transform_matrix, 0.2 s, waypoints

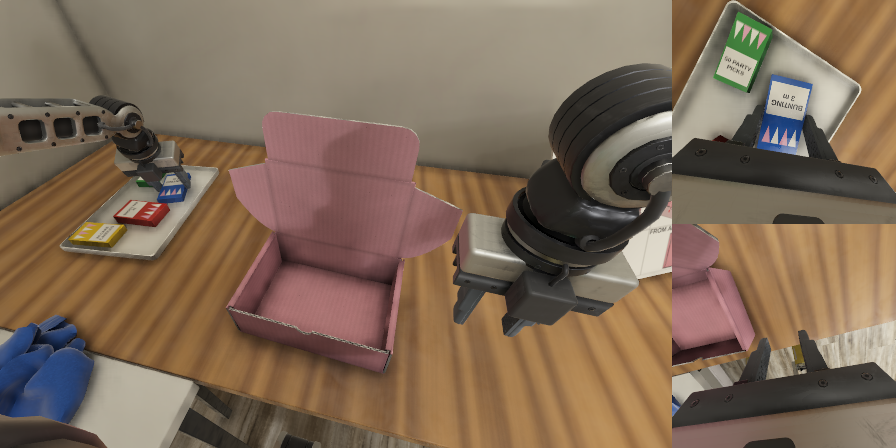R 295 -103 148, 0 0 -100, -3 -100 0, 40. L 548 532 25, 31 15 -94, 42 -91 0, 54. Base. Head 14 45. Camera 119 20 431, 69 17 -71, 24 -97 0
right matrix: 0.999 -0.033 0.000 0.295 -0.033 -0.999 -0.004 -0.103 0.000 0.005 -1.000 0.148; gripper: 0.040
left matrix: 0.850 0.424 0.313 0.548 0.397 -0.906 0.148 0.532 0.346 -0.001 -0.938 0.025; gripper: 0.054
base: 0.000 0.000 0.000
head: 0.245 0.786

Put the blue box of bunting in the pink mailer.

right matrix: 0.999 -0.033 -0.001 0.295 -0.033 -0.999 -0.005 -0.103 -0.001 0.005 -1.000 0.148
left matrix: 0.851 0.424 0.310 0.547 0.398 -0.905 0.147 0.532 0.343 -0.002 -0.939 0.028; gripper: 0.051
